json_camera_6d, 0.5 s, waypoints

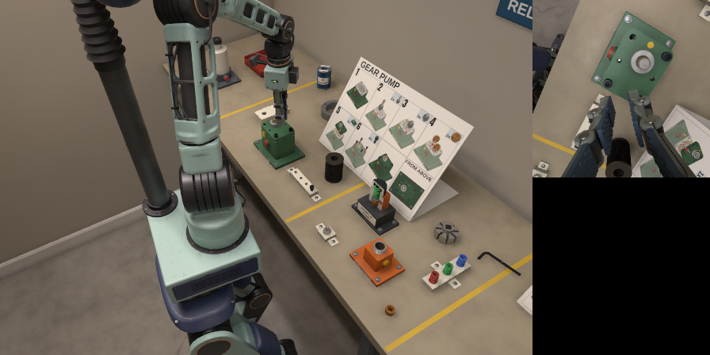R 46 -182 1278, 6 70 71, 29 -69 66, 20. Base. Camera 1805, -6 -70 -71
{"arm": {"position": [0.046, -0.182, 1.278], "rotation": [-0.955, -0.163, 0.246, 0.288, -0.694, 0.659], "gripper": 0.020}, "base": [0.000, 0.000, 0.000]}

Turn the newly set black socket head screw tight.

{"arm": {"position": [0.029, -0.170, 1.277], "rotation": [-0.955, 0.248, -0.165, -0.292, -0.666, 0.687], "gripper": 0.020}, "base": [-0.001, 0.000, 0.000]}
